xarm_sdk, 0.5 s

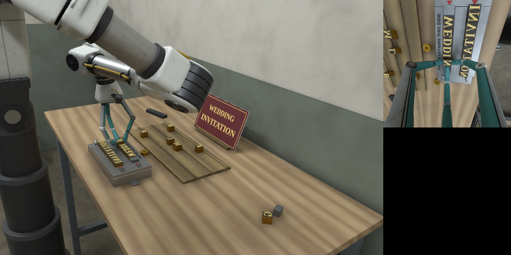R 298 113 61, 13 0 -99, -88 46 -12, 16, tips 0 -18 200, 15 11 200, -7 4 196. Base. Camera -25 -812 529, 51 76 -40, 84 -54 3
arm.set_servo_cartesian([298.3, 113.4, 61.2, -173.3, 3.2, -117.5])
arm.set_gripper_position(80)
arm.move_thumb(0.0, -17.6, 199.6)
arm.move_index(14.9, 10.5, 200.1)
arm.move_middle(-7.0, 3.9, 196.3)
base.move(0.0, 0.0, 0.0)

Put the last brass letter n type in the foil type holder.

arm.set_servo_cartesian([302.4, 110.6, 53.4, -181.1, -0.9, -117.6])
arm.set_gripper_position(6)
arm.move_thumb(0.0, -8.4, 196.5)
arm.move_index(7.2, -1.9, 196.0)
arm.move_middle(-6.6, 3.8, 196.2)
base.move(-0.1, 0.1, 0.0)
